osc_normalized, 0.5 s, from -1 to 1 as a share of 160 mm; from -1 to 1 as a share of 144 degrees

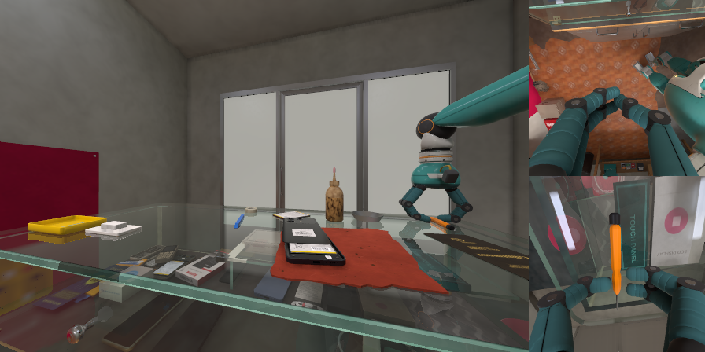R 433 -585 -3, 1 1 -100, 70 72 1, 17, tips 0 -15 126, 12 19 128, -12 19 128. L 355 245 210, -1 0 -100, -70 -71 0, 0, tips 0 4 145, 12 -4 146, -12 -4 146. Base. Head -22 0. Camera 192 -34 114, 92 -38 0, -38 -92 0

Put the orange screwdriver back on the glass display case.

[0.000, 0.000, 0.000, 0.000, 0.000, 0.000, 0.57, 0.000, -0.059, 0.029, 0.000, 0.034, 0.019, 0.000, 0.025, 0.019, 0.000, 0.000, 0.000, 0.000, 0.000, 0.000, 1.00, 0.000, 0.000, 0.000, 0.000, 0.000, 0.000, 0.000, 0.000, 0.000, 0.000, 0.000, 0.000, 0.000, 0.000]
